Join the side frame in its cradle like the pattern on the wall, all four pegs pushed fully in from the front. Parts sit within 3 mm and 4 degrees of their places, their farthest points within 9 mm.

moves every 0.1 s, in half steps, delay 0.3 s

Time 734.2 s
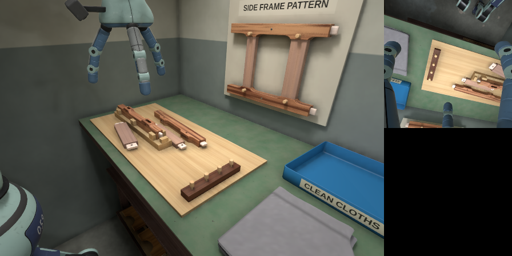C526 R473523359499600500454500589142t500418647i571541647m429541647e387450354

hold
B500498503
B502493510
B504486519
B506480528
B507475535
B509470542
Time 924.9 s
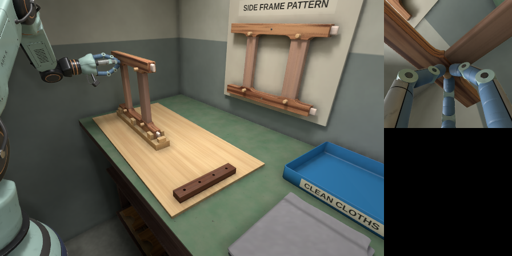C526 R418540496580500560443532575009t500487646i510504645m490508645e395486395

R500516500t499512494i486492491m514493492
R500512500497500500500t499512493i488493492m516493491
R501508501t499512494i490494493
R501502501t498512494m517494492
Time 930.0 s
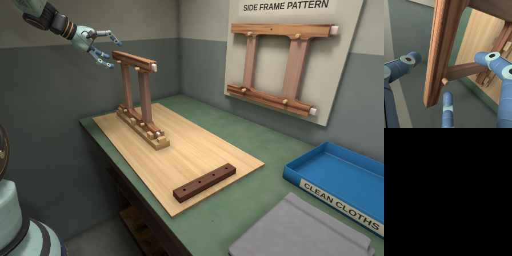C526 R423529477564559550440578484088t500448646i545526647m455526647e409461368

R535530522489498505500
R530532523491500511500
R529532522490500515500
R526532519487500518500
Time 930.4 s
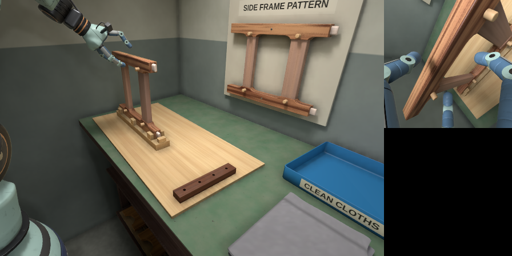C526 R433531477559568544446574459088t500448646i545526647m455526647e413461368

R519530515485500519500
R512526510484500521500
R508520506484500521500
R506518503484500521500
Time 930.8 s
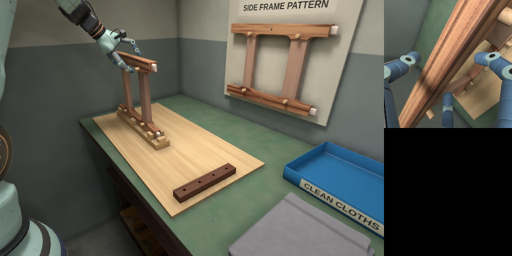C526 R439539481551577538439563453088t500448646i545526647m455526647e415465374

R503516503485500519500
R501514501485500519500
R499512499484500521500
R497510497484498521500
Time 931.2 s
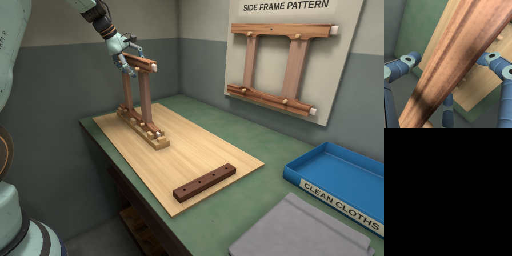C526 R441544482538588527430547447088t500448646i545526647m455526647e418470380

R496510498484498521500
R497508497484500521500
R497508497485500519500
R497510497485500519500
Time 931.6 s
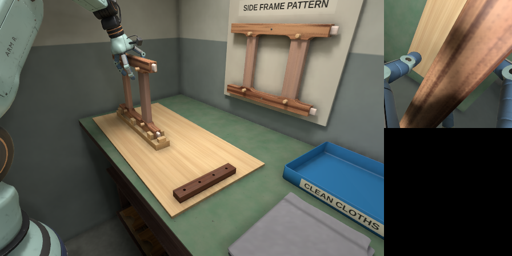C526 R440547482525595518424531443088t500448646i545526647m455526647e421475385

R499514499485502519500
R500518500488500517500
R500512500493500510500
hold
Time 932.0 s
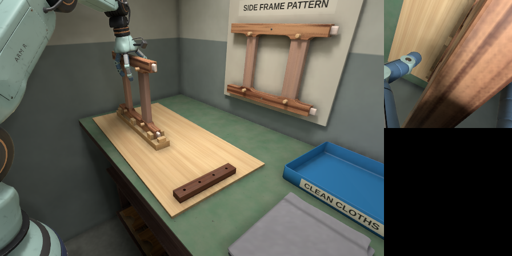C526 R439549481508599506421510440088t500448646i545526647m455526647e423481391

R499500499
hold
hold
R500506500
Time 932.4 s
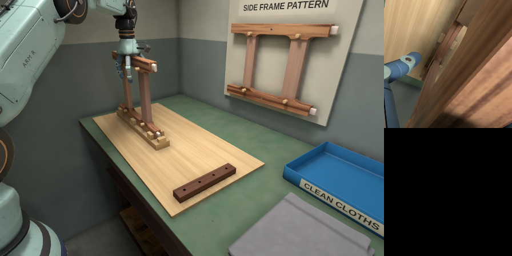C526 R439551481500600500420500440088t500448646i545526647m455526647e425486395

R500512500
R501512501
R501510501
R500514500
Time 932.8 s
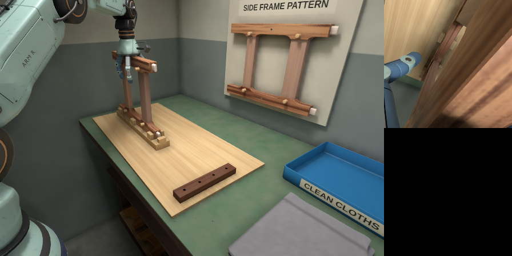C526 R439552481500600500420500440088t500448646i545526647m455526647e425486395

R500516500
R499520499
R497522497
R496526498
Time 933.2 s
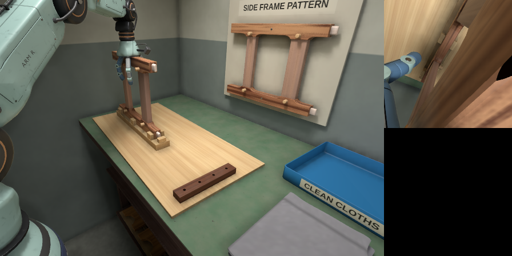C526 R439553481501600500420501440088t500448646i545526647m455526647e425486395

R496528498
R496530498
R496534498
R497538500
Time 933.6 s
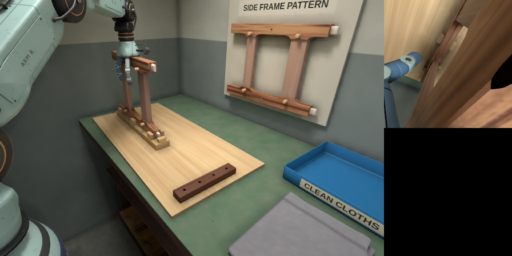C526 R438553480501600500420501440088t500448646i545526647m455526647e425485395

R500542500
hold
hold
R500546503
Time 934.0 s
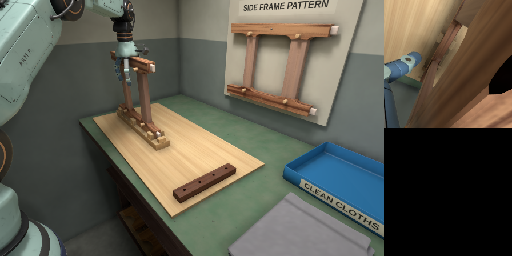C526 R437554480501600501420502440088t500448646i545526647m455526647e425484394

R500552503
R501554501
R501558501
R501560501
R501562504
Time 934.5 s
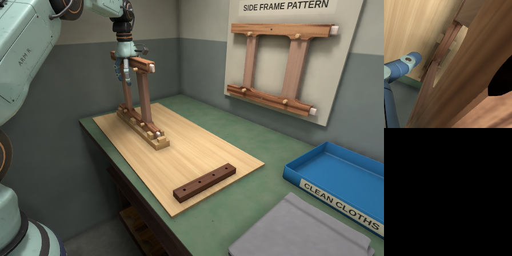C526 R437554480502600501420502440088t500448646i545526647m455526647e425484394

hold
hold
R503562503
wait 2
R503554503
R501546501
R501536501
R501528501
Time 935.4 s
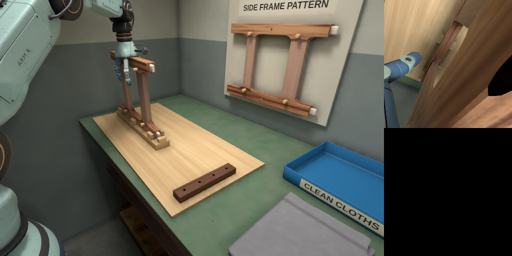C526 R437554479503600501420503440088t500448646i545526647m455526647e425484394

R503520503
R501512501
R501508501
R501504501
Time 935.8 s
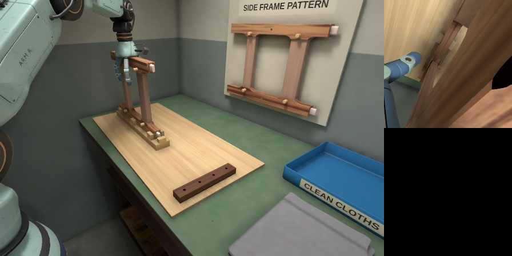C526 R437554479502600501420502440088t500448646i545526647m455526647e425484394

R501500501
R500496500499500501500
R500494500
R500492500
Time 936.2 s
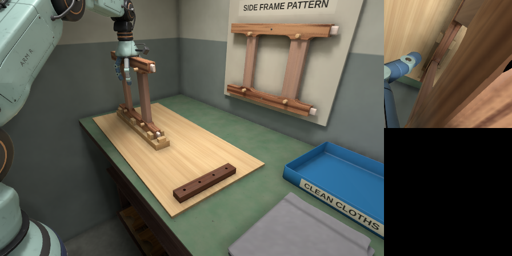C526 R437553480501600500420501440088t500448646i545526647m455526647e425485394

hold
hold
hold
R500492500504500493500
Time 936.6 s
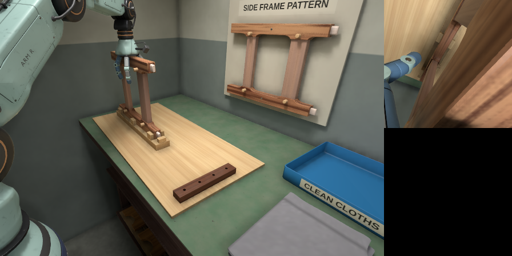C526 R438552480500600500420500440088t500448646i545526647m455526647e425485394

R499484499510500488500
R499484499513500485500
R501488501512500483500
R503492503512500483500
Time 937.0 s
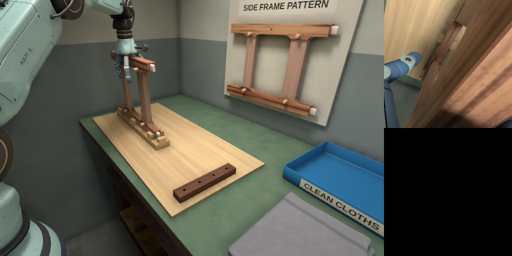C526 R438550480504600502420504440088t500448646i545526647m455526647e424484393

R503494503512500483500
R503494503515500483500
R501494501515500483500
R501492501512500483500
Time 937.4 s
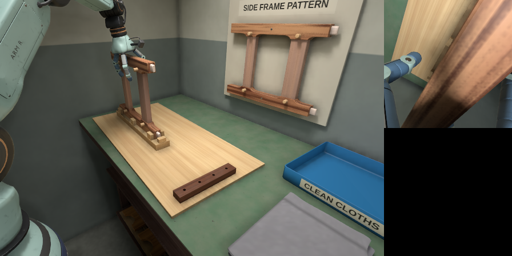C526 R438548480516598511422519441088t500448646i545526647m455526647e422477388

R501490501512500483500
R501490501513500482500
R500488500513500482500
R499488499513500485500
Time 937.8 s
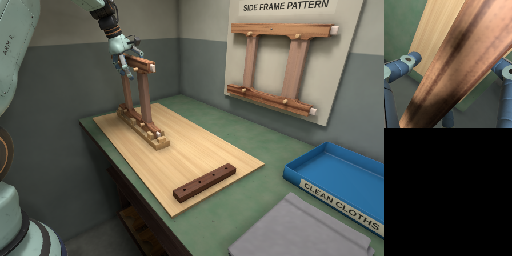C526 R439546481528594520425535443088t500448646i545526647m455526647e420473383

R497488497513500485500
R496486496512500483500
R493482496513500482500
R490478493513500482500
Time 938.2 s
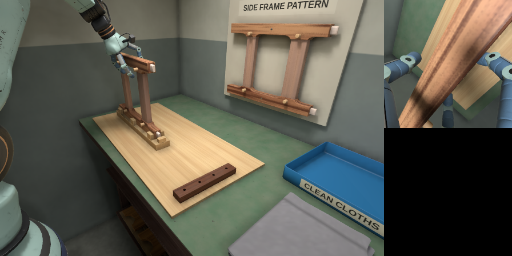C526 R439543481540587529431549447088t500448646i545526647m455526647e418469379

R485476490512500483500
R481474485512500486500
R478474482512500486500
R476474481510500488500
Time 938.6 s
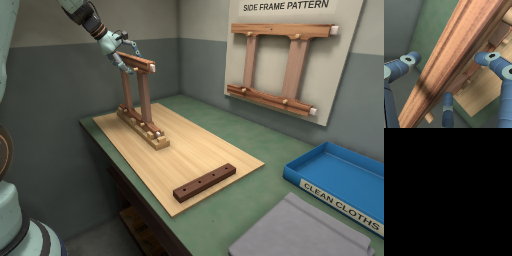C526 R438539480550578538438563452088t500448646i545526647m455526647e415465374

R474476481507500490500
R468478484504500493500
R462478486502502496500
R448476489
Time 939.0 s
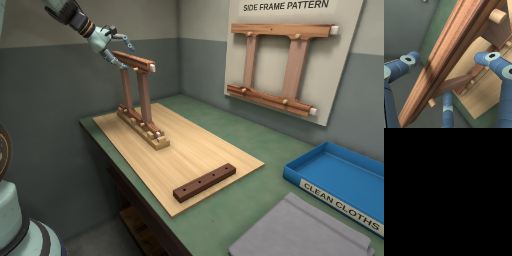C526 R434534477557570543445571457088t500448646i545526647m455526647e413462369

R438474490500500500500
R444478490
R459484495
R479492498
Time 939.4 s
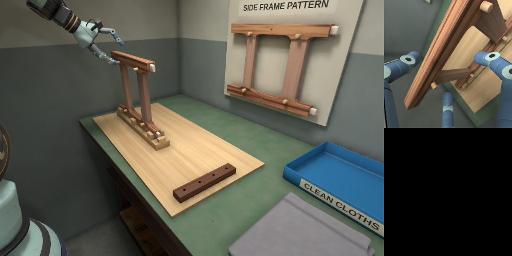C526 R423528474560567544447574459088t500448646i545526647m455526647e410460366

R494498500
hold
hold
hold
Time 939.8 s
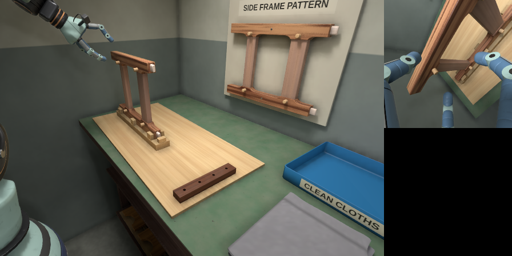C526 R415525473560567544447574459088t500448646i545526647m455526647e408460366

hold
hold
hold
hold
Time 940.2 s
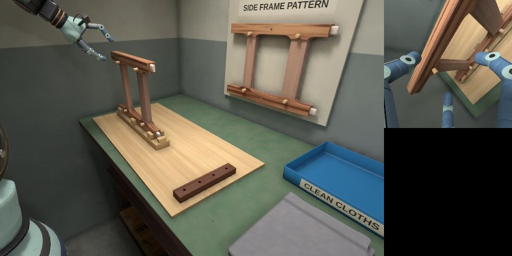C526 R415525473560567544447574459088t500448646i545526647m455526647e408460366

hold
hold
hold
hold
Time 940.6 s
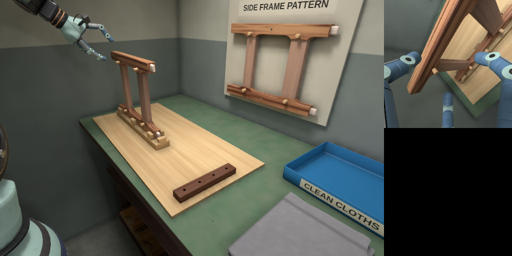C526 R415525473560567544447574459088t500448646i545526647m455526647e408460366

done
